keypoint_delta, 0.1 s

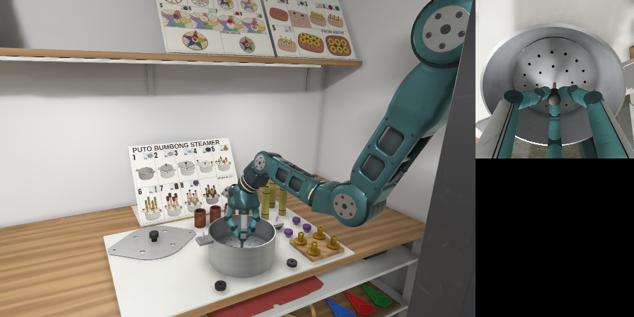R 26 485 848, 0 100 0, 89 0 -46, 15, tips 0 -16 151, 13 7 151, -14 8 152. Base. Camera 573, 1 28 96, 100 -2 0

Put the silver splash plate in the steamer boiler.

R500501500512500493486500507t500518490i479487486m524485483 B500500500
